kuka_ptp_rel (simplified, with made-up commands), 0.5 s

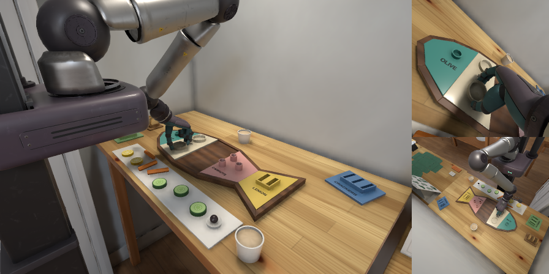R joints 3 78 39 125 36 -71 -36, 377 182 35, 1 -2 -100, 100 0 1, 52, tips 15 14 124, 24 81 125, 7 81 125, -10 43 56, -22 42 51. Torso joints 873. Base. Camera -48 -497 413, 58 70 -40, 76 -65 -2

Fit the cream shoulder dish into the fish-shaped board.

PTP_REL {A1 0.15, A2 -1.66, A3 1.01, A4 0.97, A5 1.49, A6 0.19, A7 -0.46}
GRIP(83.0)
SET_thumb({thumb_x -1.1, thumb_y -32.1, thumb_z 1.1})
SET_index({index_x 1.0, index_y 23.2, index_z 0.2})
SET_middle({middle_x 0.0, middle_y 23.3, middle_z 1.2})
SET_ring({ring_x 0.1, ring_y -3.3, ring_z 3.2})
SET_little({little_x -0.7, little_y 0.8, little_z 2.3})
